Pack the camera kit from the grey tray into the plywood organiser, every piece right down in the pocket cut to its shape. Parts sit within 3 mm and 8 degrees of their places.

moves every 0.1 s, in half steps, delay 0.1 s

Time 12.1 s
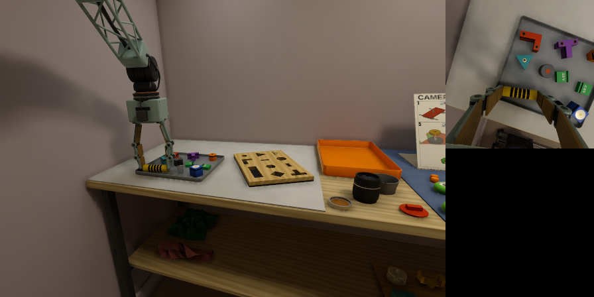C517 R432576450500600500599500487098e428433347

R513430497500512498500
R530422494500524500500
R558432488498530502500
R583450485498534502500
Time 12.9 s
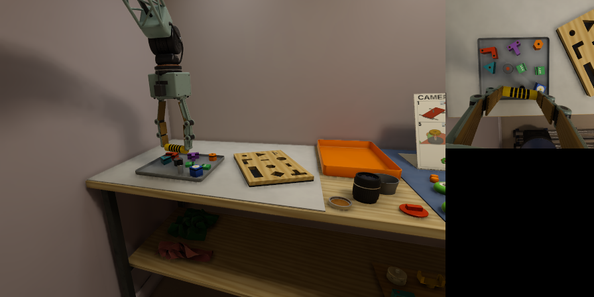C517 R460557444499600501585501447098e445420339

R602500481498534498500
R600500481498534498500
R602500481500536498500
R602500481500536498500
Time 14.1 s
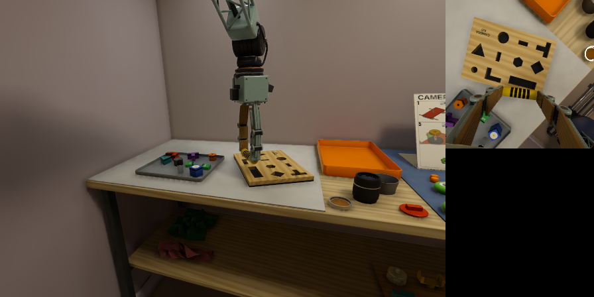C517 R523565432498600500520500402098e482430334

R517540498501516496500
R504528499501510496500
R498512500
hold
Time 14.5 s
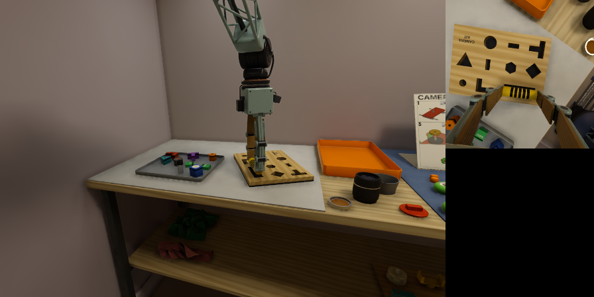C517 R525572431500600500512500401098e483434335

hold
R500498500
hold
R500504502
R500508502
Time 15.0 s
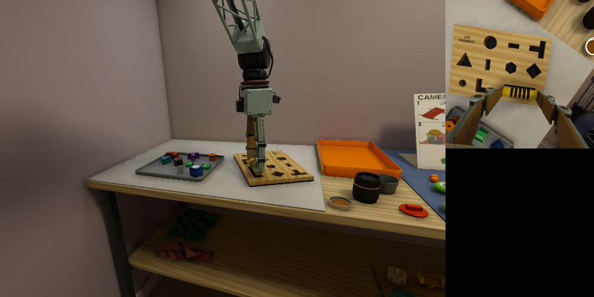C517 R525572431500600500512500401098e483434335

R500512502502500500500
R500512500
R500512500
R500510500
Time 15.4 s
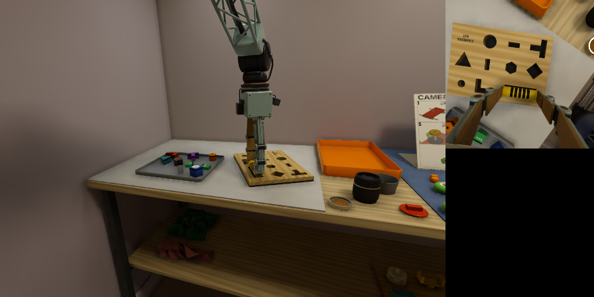C517 R525574432500600501512501401098e483435335

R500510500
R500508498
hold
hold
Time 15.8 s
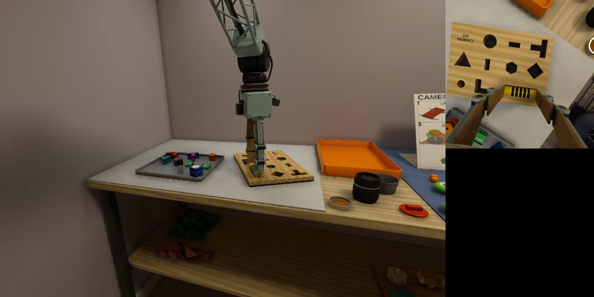C517 R525574432500600500512500401092e483436336

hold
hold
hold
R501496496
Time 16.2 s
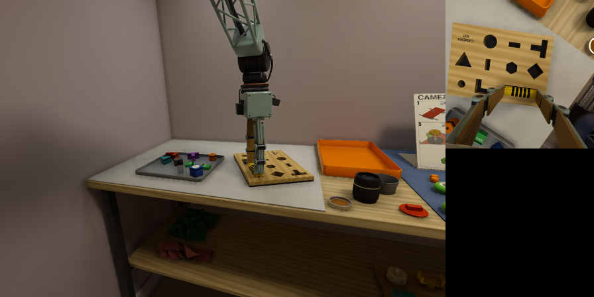C517 R525574432500600500512500401092e483435336

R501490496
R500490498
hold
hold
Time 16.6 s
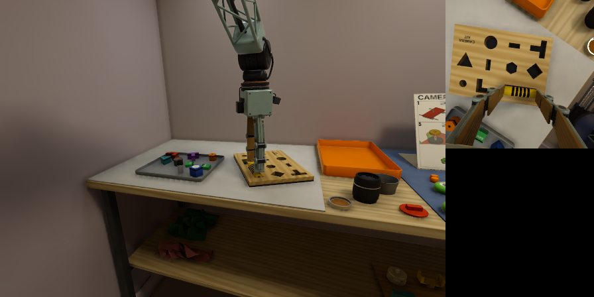C517 R525572432500600501512501401092e483434335

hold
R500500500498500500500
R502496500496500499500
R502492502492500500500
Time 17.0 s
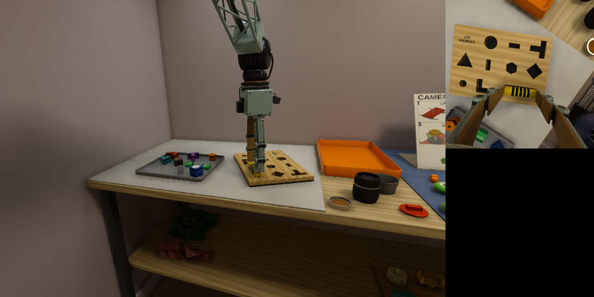C517 R525572432500600500512500401092e483435335

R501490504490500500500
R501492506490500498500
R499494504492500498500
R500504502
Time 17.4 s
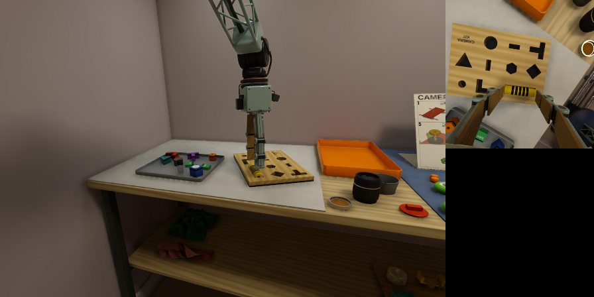C517 R525570433501600493512493401092e482441338

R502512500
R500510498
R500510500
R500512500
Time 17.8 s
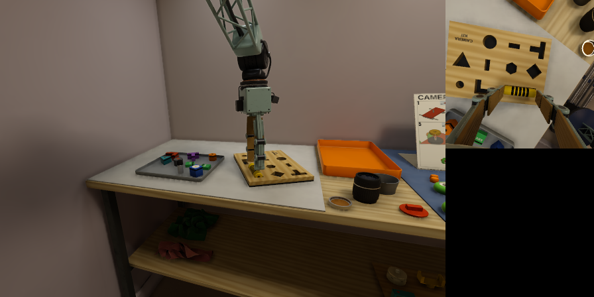C517 R525572433501600492512492401092e483443339

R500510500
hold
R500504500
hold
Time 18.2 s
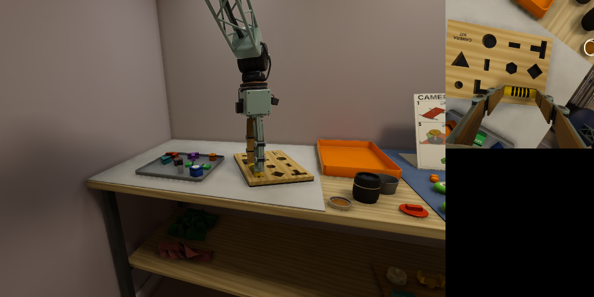C517 R525573433501600493512493401092e483443339

hold
R500502498500500500513
hold
hold
hold
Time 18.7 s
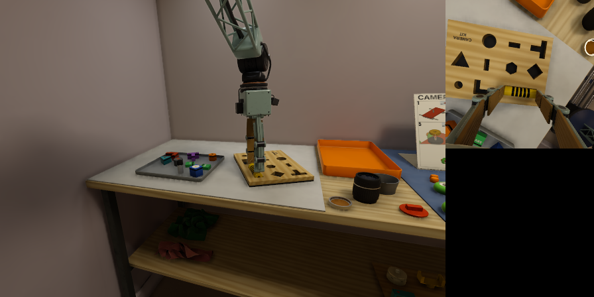C517 R525574433501600493512493401098e483442339

hold
hold
hold
hold
R491482502500492500500
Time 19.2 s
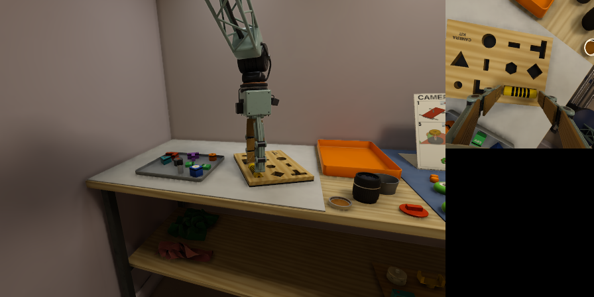C517 R525574433501600493512493401105e483443339

R477466503502482500460
R448460505502474502460
R421468505502470502460
R404480508502466502500
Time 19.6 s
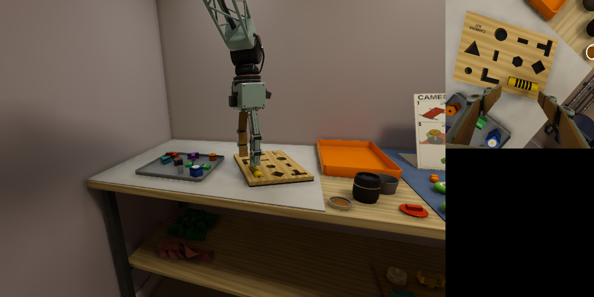C517 R515567434501600495530495405097e476433338

R400486507503464503460
R400498509503464503467
R400500507502464502500
R402500509502464502500
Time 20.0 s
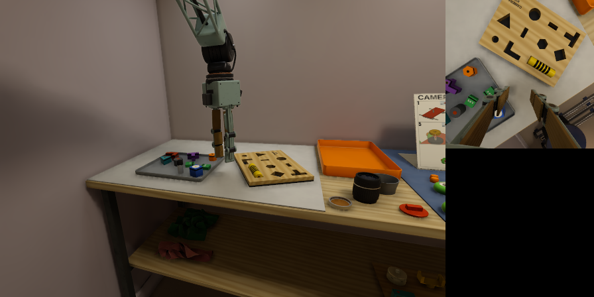C517 R493565436501600498555497417050e463425338

R407506506503466503500
R421512505503472503500
R438512505502478502500
R460516504501484504500
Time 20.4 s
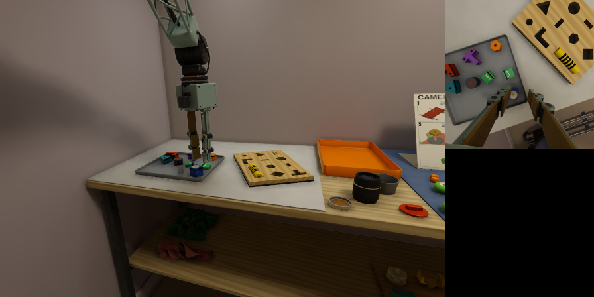C517 R475567437501600500573499431050e453421339

R481516502501490504500
R496510501
hold
R500498500500500500500
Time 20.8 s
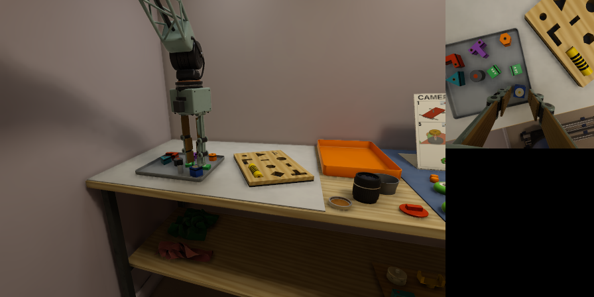C517 R472570438500600500576500435050e452422339

R500498500
hold
R500502500
R500520500
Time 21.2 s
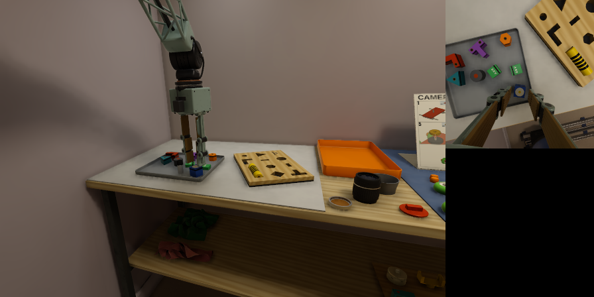C517 R472570438500600500576500435050e452422339

R500536500
R500536500
R498522500
R500510500
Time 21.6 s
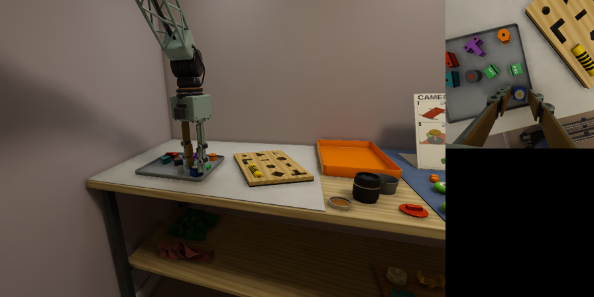C517 R472576438500600500576500435050e452426341

R500504500
hold
R500498500500500500480
R500500500
hold
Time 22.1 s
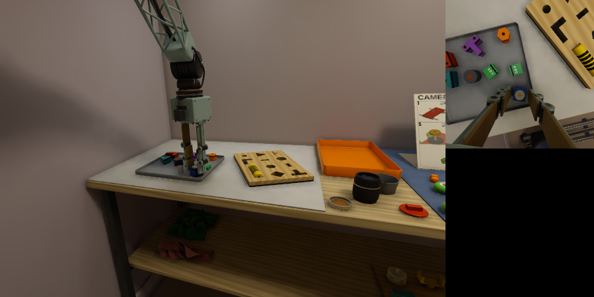C517 R472576438500600500576500435049e452426341

hold
hold
R500500500500500500494
hold
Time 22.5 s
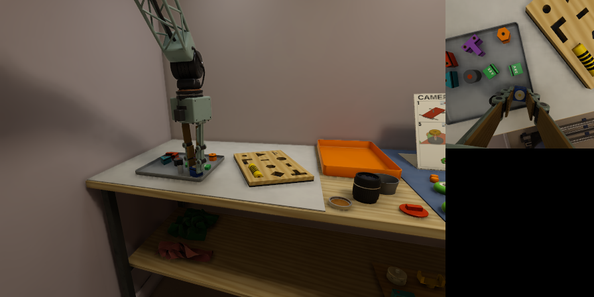C517 R472577438500600500576500435033e452426341

hold
R506480499
R517460498
R543448491500498500500
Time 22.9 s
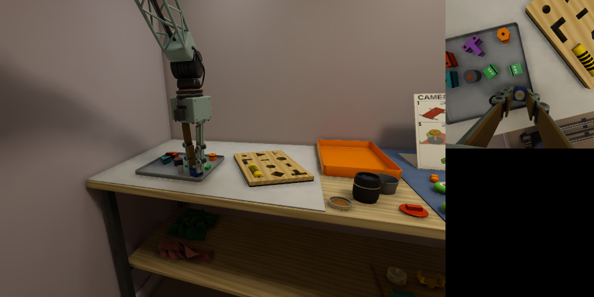C517 R473574438500600500576500435033e453424340

R568456488
R589466485500498502500
R598480484
R602492483
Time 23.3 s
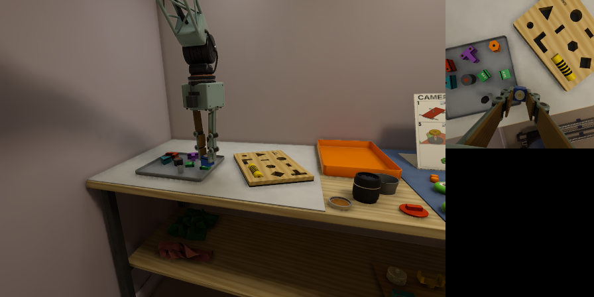C517 R489565435500600501577501436033e464421336

R602498483498498500500
R604500484
R604500484500498498500
R602500483
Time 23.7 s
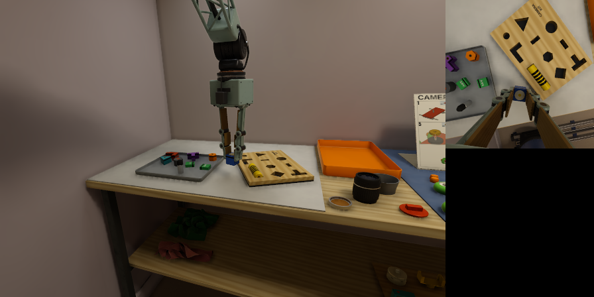C517 R512564431498600499578501437033e477425333

R600504483501498496500
R598508484
R593508485500498498500
R577516486500498498500
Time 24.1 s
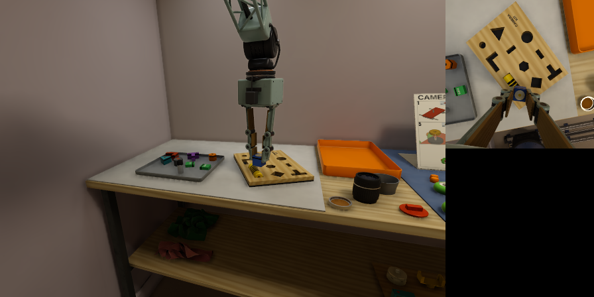C517 R533565427499600500578501438033e489431331

R555526490
R528526496
R508522500
R498514500
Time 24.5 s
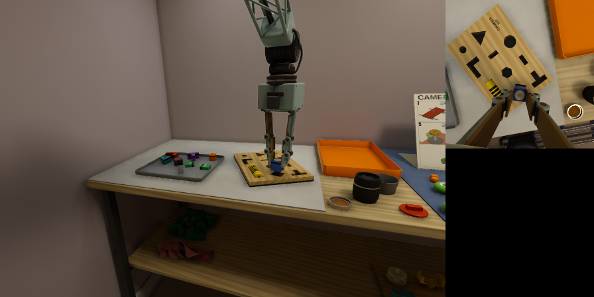C517 R544570425499600500579501439033e494436331

R498504500
hold
hold
hold
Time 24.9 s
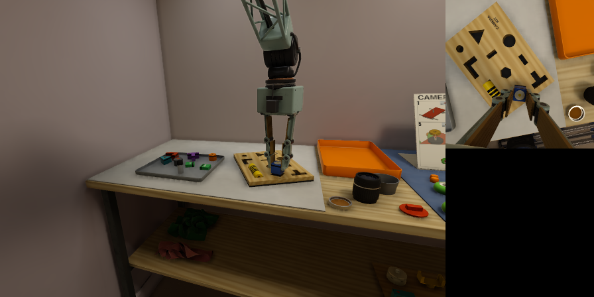C517 R543571425500600500579500439033e494436331

R500504500
R500508502
R500510502
R500510500500500498500
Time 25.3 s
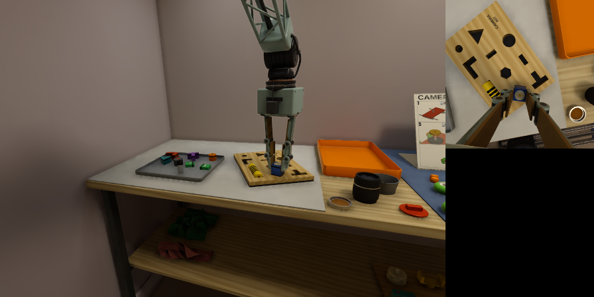C517 R543573425500600500579500439033e494437331

R500510500
R500510500
R500510500
R500510500
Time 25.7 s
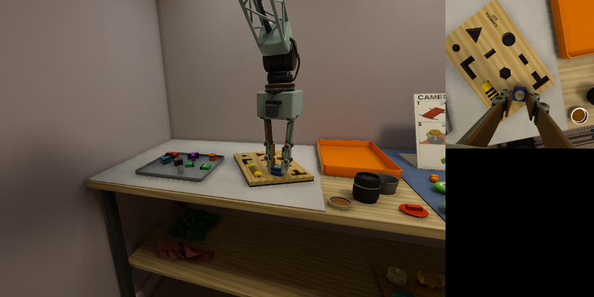C517 R543575425501600500579499439033e494438332

R500508500
hold
hold
R500500500500500500510
R500500500500500500507
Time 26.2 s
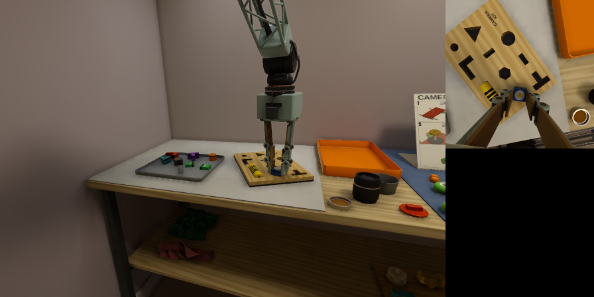C517 R543576425501600500579500439033e494438332

hold
hold
hold
hold
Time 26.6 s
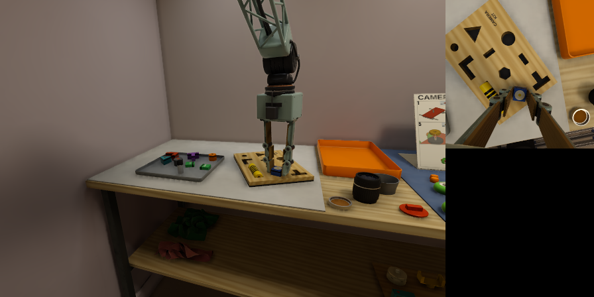C517 R543576425501600500579500439040e494438332

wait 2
R500476500
R496452501500498500497
R479430504502496500500
R455432509504492501500
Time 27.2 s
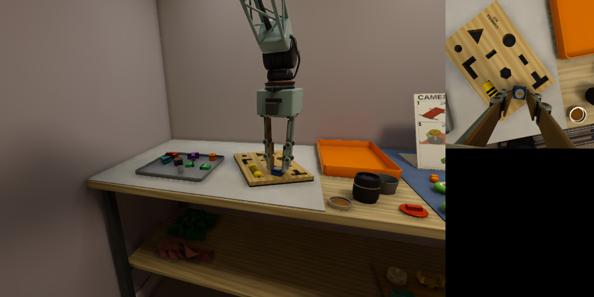C517 R543571425501600500579500439039e493435331

R425452514504488499500
R401474521505486497500
R391492523505486497500
R391494523506486499500
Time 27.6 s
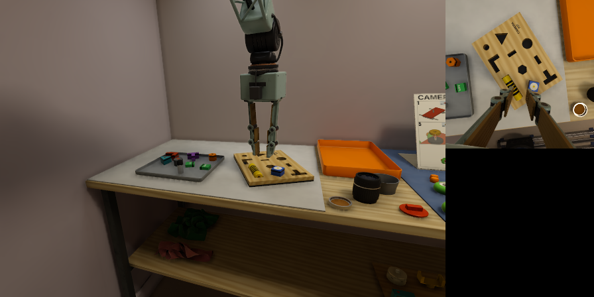C517 R525560429502600505585501447037e479419329

R391498523506484499500
R391500523506484499500
R391500521506486499500
R391500523506486499500
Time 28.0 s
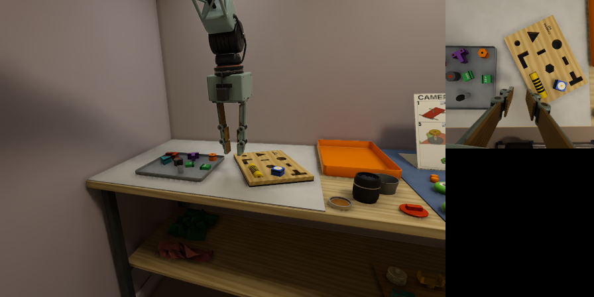C517 R501560434504599511590501457037e465412330

R391500523506484499500
R391502523506484499500
R393502522506486499500
R397504521507486497500
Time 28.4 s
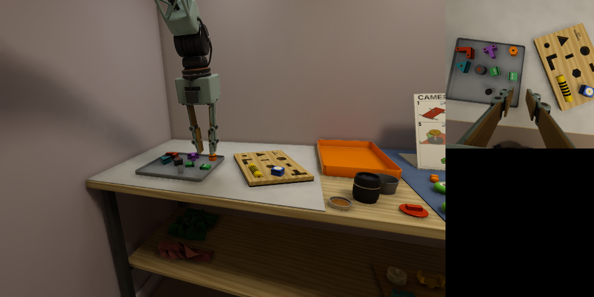C517 R477560440504599516595501468037e451409332

R412508520505486497500
R427514515504490499500
R453518508504494501500
R476516505503496503500
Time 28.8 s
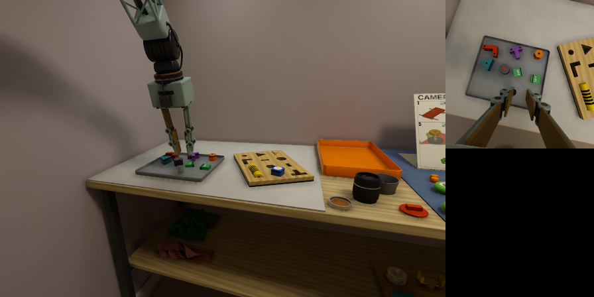C517 R458563443506598519597499476037e441409334

R491512502502496502500
hold
R500498500
hold
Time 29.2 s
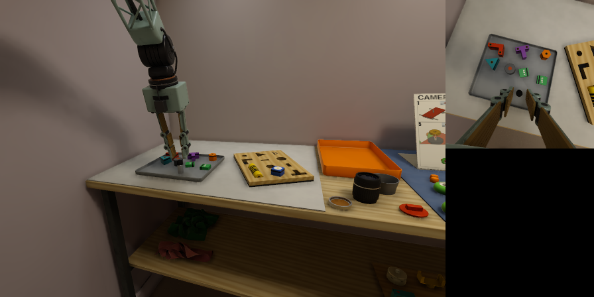C517 R456564444505598520598500478037e440409334

R500504500
R500522500
R500538502
R500538502
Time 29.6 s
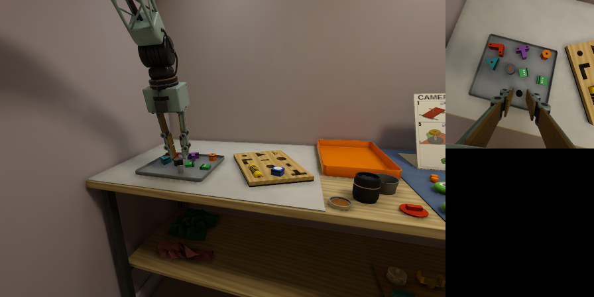C517 R457567444505598520598500478037e441412336

R498526500
R500512500
R500504500
hold
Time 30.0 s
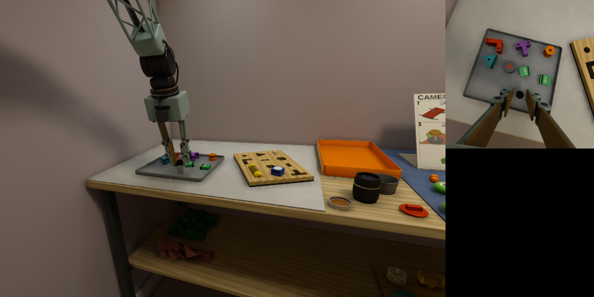C517 R456572444505598520598500478037e441414337

R500498500500500500479
R500500500
hold
hold
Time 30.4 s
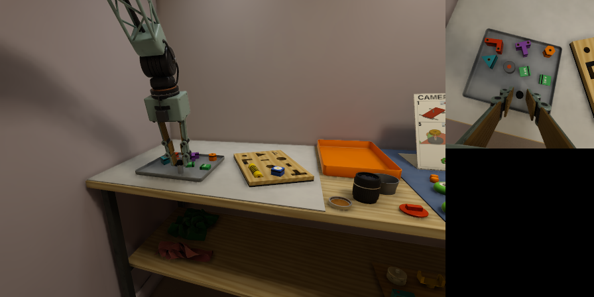C517 R456572444505598520598500478033e441414337

hold
R500500500500500500494
hold
hold
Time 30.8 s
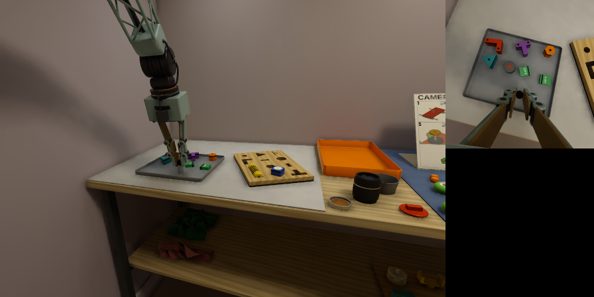C517 R456572444505598520598500478019e441414337

R509480504
R524460511
R550454525
R575466541
